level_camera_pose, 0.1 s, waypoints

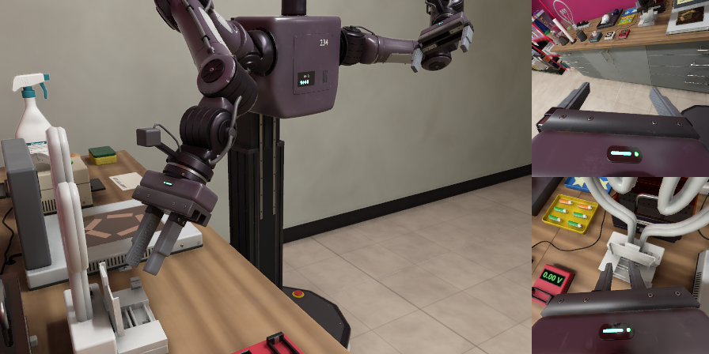R -166 310 552, -39 74 -55, -81 0 58, 28. L 403 88 1109, -35 51 -79, -69 43 59, 110. Camera 415, 0 33 94, 100 0 0
R459578388461574445419500558028 L601522527465551421431543559110

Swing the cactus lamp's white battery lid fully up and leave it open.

R471566395469581451416500554110 L601522527465550421431543558110
